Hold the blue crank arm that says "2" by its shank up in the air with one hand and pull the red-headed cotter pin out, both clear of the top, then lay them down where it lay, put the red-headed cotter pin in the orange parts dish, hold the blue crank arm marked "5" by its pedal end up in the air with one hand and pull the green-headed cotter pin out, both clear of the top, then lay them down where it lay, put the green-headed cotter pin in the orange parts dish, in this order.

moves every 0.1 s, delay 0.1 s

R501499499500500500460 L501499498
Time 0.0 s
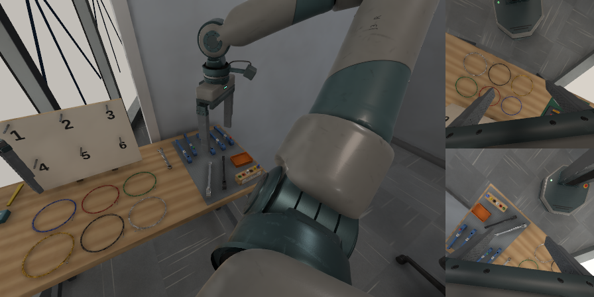C539 R497589370500600500454500411128e575491350 L389589304500600500454500411128e374536221

R501505509501502501460
R503514525502505502460
R504525542503508503460
R506532554503510503460
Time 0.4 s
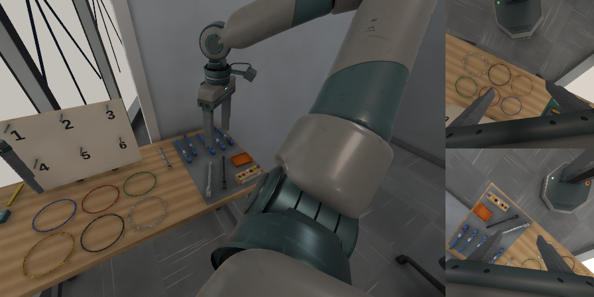C539 R498591375499600501452500413072e575492351 L389589304500600500454500411128e374536221

R506535559504511503470
R507536561504511504500e493525523 L500499499500500500460
R507536562505511504500 L506500502502497497460
R507535562505511504500 L515503509504493493460
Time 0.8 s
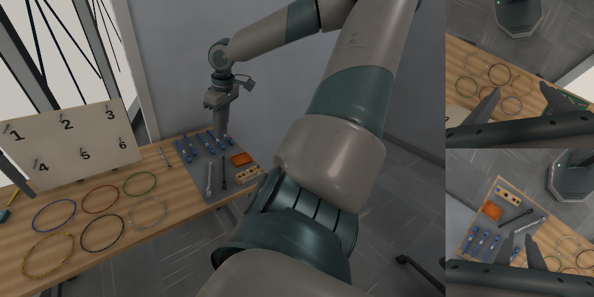C539 R499603394495600504441500419027e574500357 L389589304500600500454500411088e374536221

R507535563505512504500 L525505516507489489460
R507536563505512504500 L531507521509487486460
R507536563505512504500 L535508523510485485476
R507536563505512504500 L536508524510485484500
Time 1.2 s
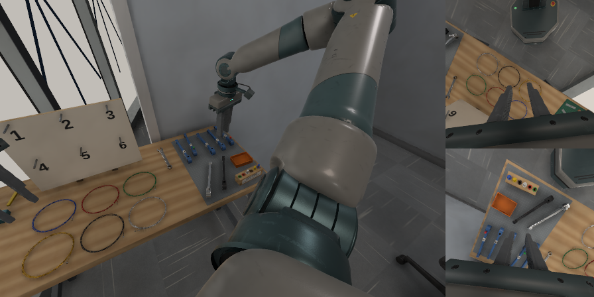C539 R501615414492599509431501427027e572510365 L396591309511599508466511407025e374540221

R506535563505512504500 L536507524511484483500
R507536563505512504500e489547523 L535506524511484483500
R507536563505512504500 L535506524511484483500
R507535563506511504500 L535506525510484483500
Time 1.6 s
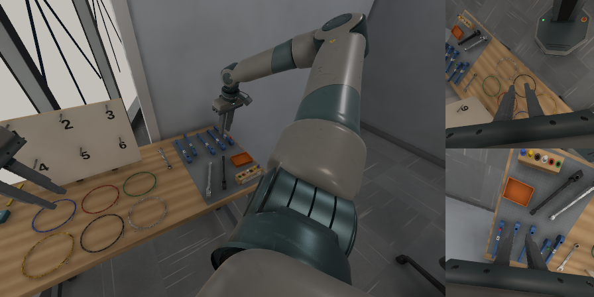C539 R503627435489598514422500437027e570524372 L408594317526594523487527405024e372548221

R506534561506511503500 L535506525510484483500
R506532557505511503500 L534505525511484484500
R506525543504509503500 L527504519509488487500
R506515525 L517502511506493492500
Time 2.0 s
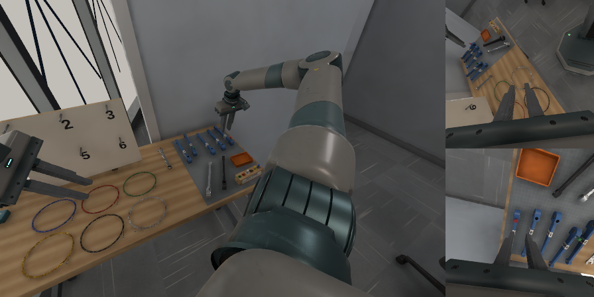C539 R505639455487597520415500447027e567544378 L419596326537584538510538408024e372558220

hold
hold
hold
hold
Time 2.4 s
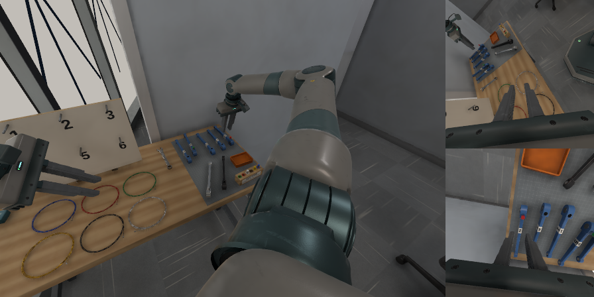C539 R506641460487597522414500449027e566553380 L422596328540581543515540410024e372563220

hold
hold
R501497497
L501498497
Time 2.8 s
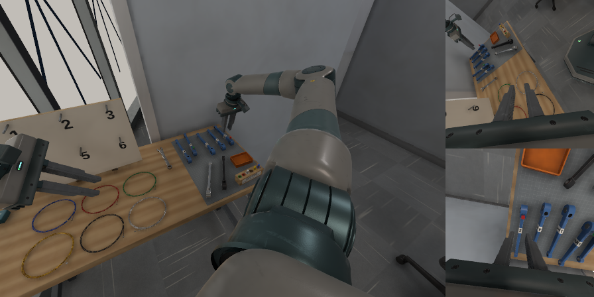C539 R506641460487597522414500450027e566553379 L422596328540581543515540410024e372563219

R502497496
hold
hold
hold
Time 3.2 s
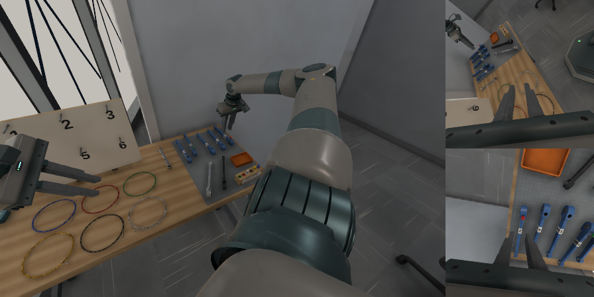C539 R506641459487597522414500450027e566551379 L422596328540581543515540410024e372562219

R500515498
R500531498
R500541498
R501537499
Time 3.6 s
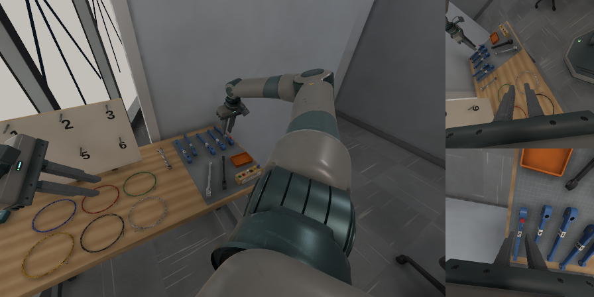C539 R506649459487597522414500449027e566558380 L422596328540581543515540410024e372562219

R501524498
L500499498
hold
hold
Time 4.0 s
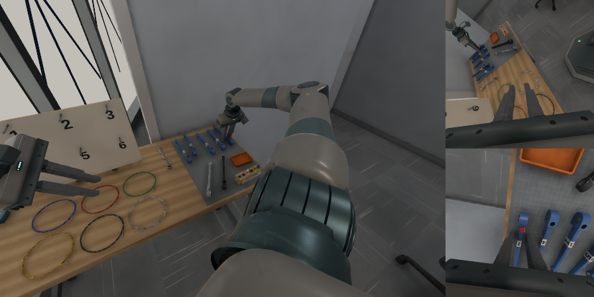C539 R506655459486597522414500449027e565564379 L422596328540581543515540410024e371562219

hold
hold
R501498499500501500473
R501498498
hold
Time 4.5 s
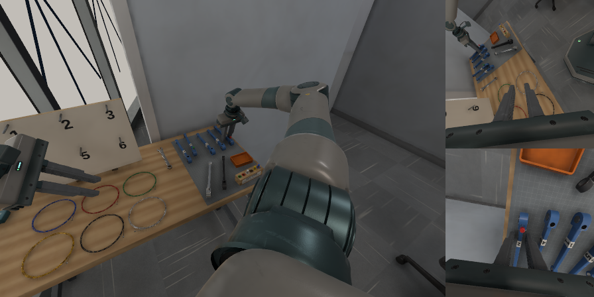C539 R506655459487597522414500450016e565564380 L422596328540581543515540410024e372562219

hold
R501489498 L506500503502497497500
R501474498 L515502511505492492500
R497457491499502500500 L525504519508487487500
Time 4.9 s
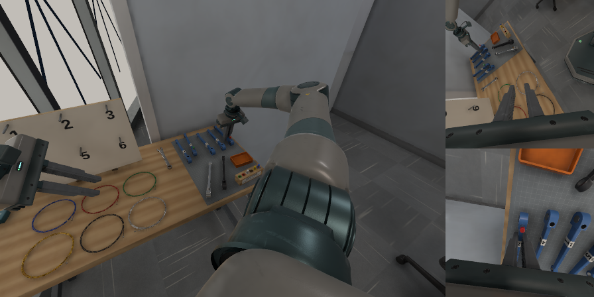C539 R506654459487597522413500450009e565562379 L423597329541579545519541411024e372564219

R489447478496506502500 L531505522510485484500
R480449461493511503500 L532504524510484484500
R472460447490516505500 L532504524511484484500
R467471438488519506500 L532504525511484484500
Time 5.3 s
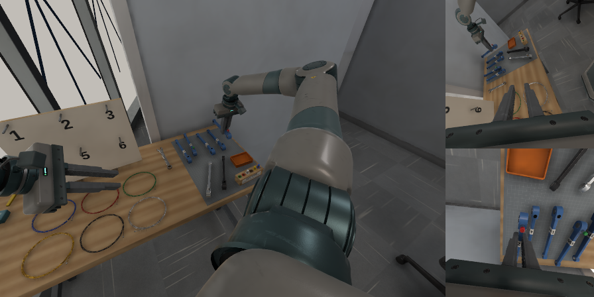C539 R502640452487597519410496457009e566550379 L432598336544568559539544419024e373572219

R465478434486520507500e500477497 L532505525511484483500
R464480433486520507500e499482498 L532504524511485483500
R463480432486520507500e499486498 L532504523511485483500
R462481432486521507500e500489498 L531504523511485484500
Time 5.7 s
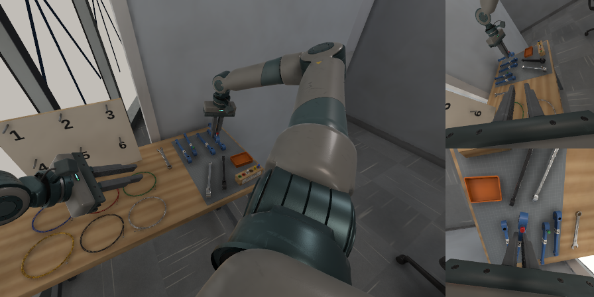C539 R490633432483598508403485480009e566539378 L442600345544552573560544433024e376585221

R462480432486521507500e499493499 L530504523511484484500
R462480432486521507500e497494500 L530503524511484484500
R462480432486521507500e498496500 L529504523511484484500
R463481434486520507500e496498501 L530504527510484484500
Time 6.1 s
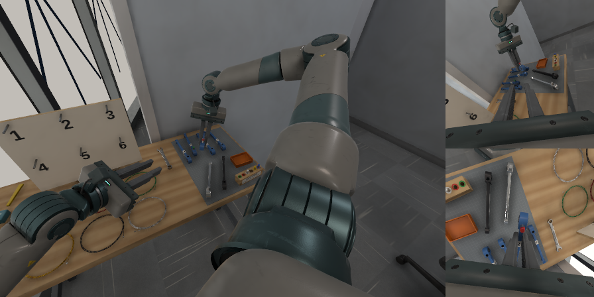C539 R478628410477597498403477506009e566534377 L452602353538535586578538450024e386604224

R464481438487519507500e497500501 L530506534510485485500
R472485450489515505500e497503502 L528508543508487488500
R482490469e498504502 L524510550
R492494485496504502500 L517508544
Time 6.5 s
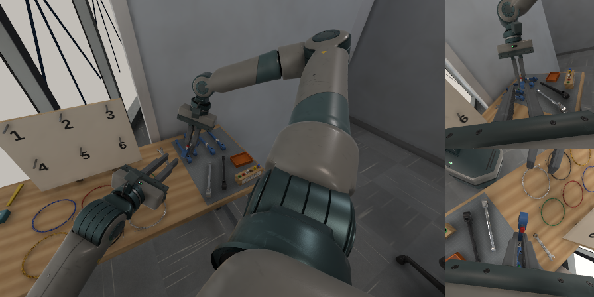C539 R467623392470595491408474529009e566532377 L462604365528521594590528467024e407625230

L510505528501498499500
hold
hold
hold
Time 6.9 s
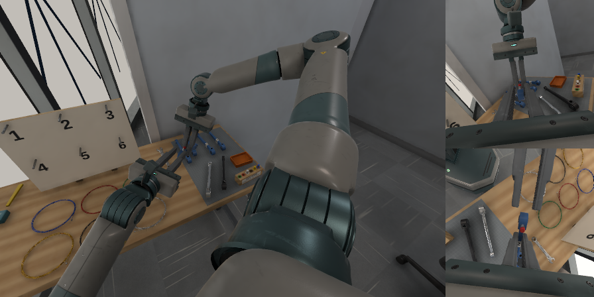C539 R466622390469594489409474531009e565533377 L465606374526519595591526469024e417626237

hold
L504502512500501501500
L508504524499501501500
L510505531e504477526
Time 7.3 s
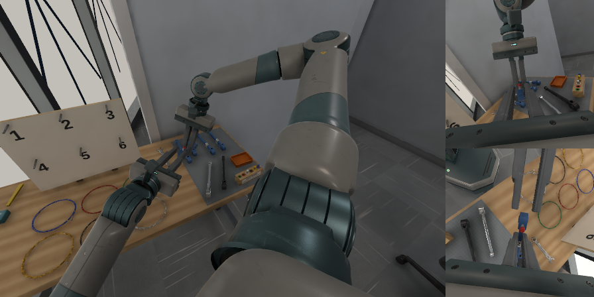C539 R466622390469594489409474531009e565533377 L465607376527519594591527469024e418626238

L509504527e500475524
L505502517e497480516
Le498489508
hold
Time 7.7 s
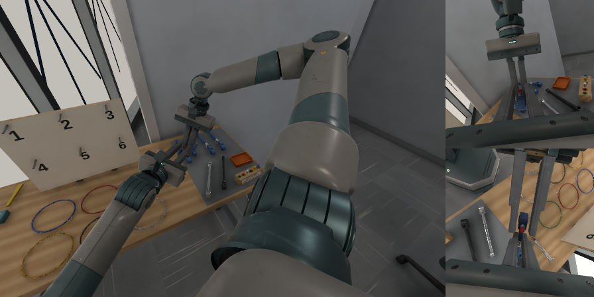C539 R465622390469594489409474531009e565533377 L468609385527520594591527468024e419619245

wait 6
L501498498
hold
hold
L500498498500501500476
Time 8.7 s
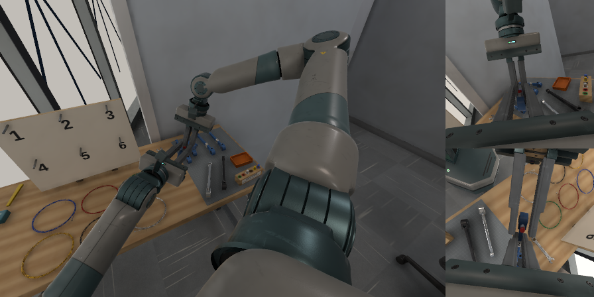C539 R465622390469594489409474531009e565533377 L468609385527520594591527468024e418619246

hold
hold
hold
L501497499
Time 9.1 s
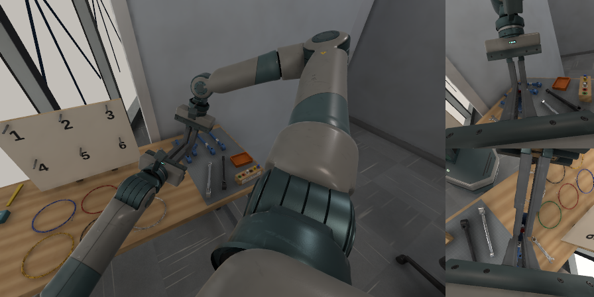C539 R465622390469594489409474531009e565533377 L468609385528520594591527467008e418618246

L503495500500499501500
L504492501499499501500e500491508
L505489502
L507486504
L508484505e500486511
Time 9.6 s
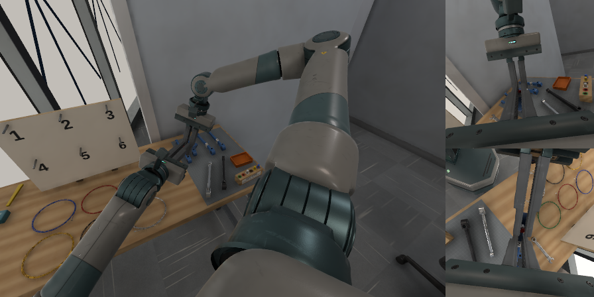C539 R465622390468594488409473531009e565533377 L468608385526522594591527468008e417616247

L509481505503501499500e497484510
L510478504506502498500e497487507
R500499498501500500500 L508481502507502498500e499493504
Le500498502
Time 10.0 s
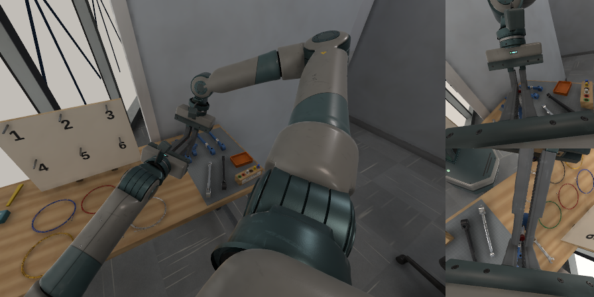C539 R466622390469594489409474531009e565533377 L470603387527520594591527468008e417612250

hold
hold
hold
hold
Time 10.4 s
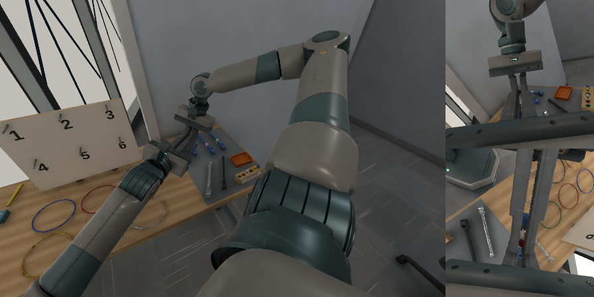C539 R465622390469594489409473531009e565532377 L472600388529516595591527468008e417612250

R511502514504495499500
R520506531507490497500 L501499498501501501500
R530510547510485496500 L505501496502503505500
R534513554511482494500 L510504494503505511500
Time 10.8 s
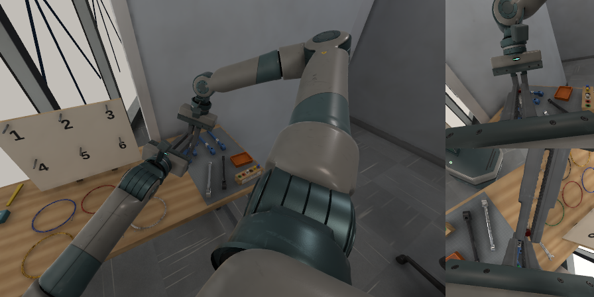C539 R469624396471595491407474524009e566532377 L472600388529515594590528468008e417612250

R536513558513481494500 L515507491504508515500
R536513559514481494500 L517508489504509518500
R537513559514481494500 L518508489505510520500
R537513559514481494500e498514504 L518509489505510521500
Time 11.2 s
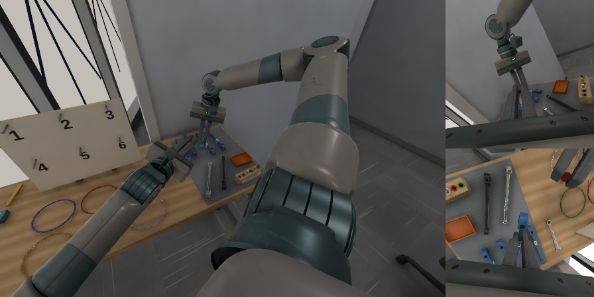C539 R480629415478597499403478500009e566535377 L476602385534516593582544462008e413609250

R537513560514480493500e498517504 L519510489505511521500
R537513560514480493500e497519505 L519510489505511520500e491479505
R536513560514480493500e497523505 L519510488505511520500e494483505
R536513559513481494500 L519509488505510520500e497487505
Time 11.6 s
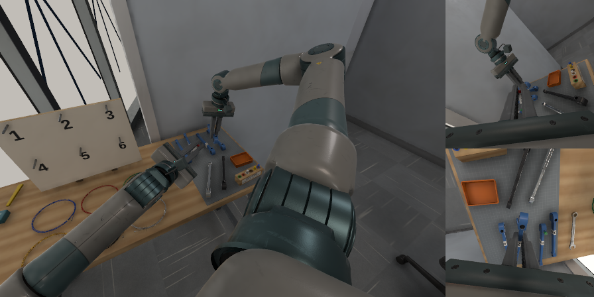C539 R492634434484598509404486476009e566540378 L482606382540520589564564457008e409602251

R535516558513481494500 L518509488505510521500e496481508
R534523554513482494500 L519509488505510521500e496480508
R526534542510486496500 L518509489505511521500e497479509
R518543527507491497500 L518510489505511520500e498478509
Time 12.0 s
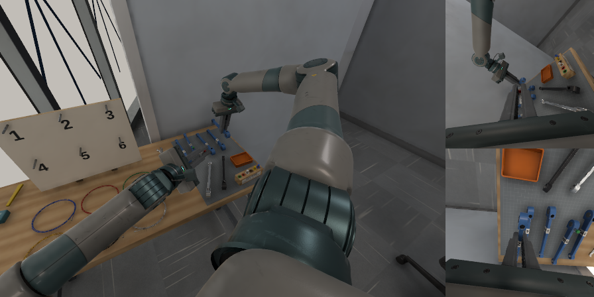C539 R503640454487597519411497454009e566548379 L488609379545524586542579455008e407597252

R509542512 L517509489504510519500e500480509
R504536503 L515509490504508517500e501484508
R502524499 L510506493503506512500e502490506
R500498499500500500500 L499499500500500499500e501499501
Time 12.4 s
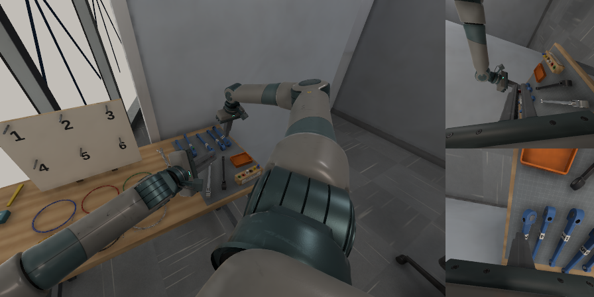C539 R506652459488597522414500449000e565562380 L493613376548530582520588457008e406592255

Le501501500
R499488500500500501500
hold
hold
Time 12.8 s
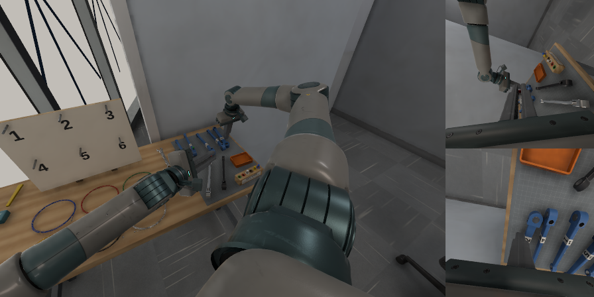C539 R505652459487597522414500449000e565564379 L492612376549529582522587456008e406592254

R501476497
R500463495500499500522
R496450484497496498500
R491450469494491497500
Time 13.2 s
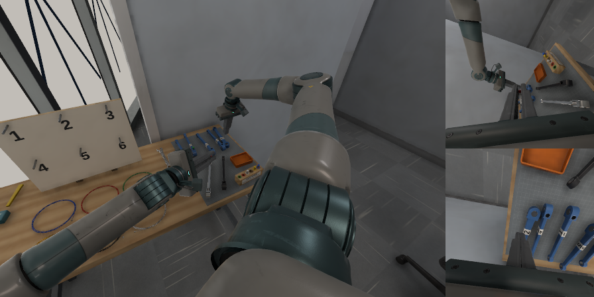C539 R505642458487597522414500448022e565553379 L492612376549529583523587456008e406593254

R486456455491487496500
R484464446489484495500
R482471440487482494500
R481473438486481493500
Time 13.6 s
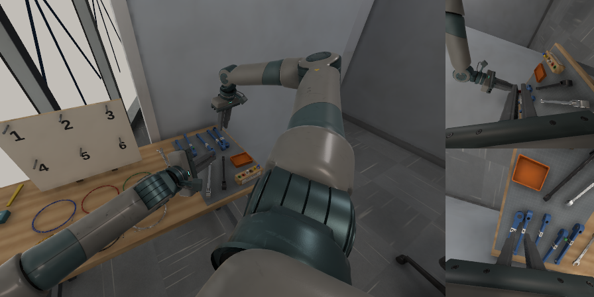C539 R500630446489599512422499438022e566544379 L492612377549529583523587456008e406593254

R481473438486481493500e493509504
R482473438487481493500e491502504
R483473437487481493500
R483473436486481494500
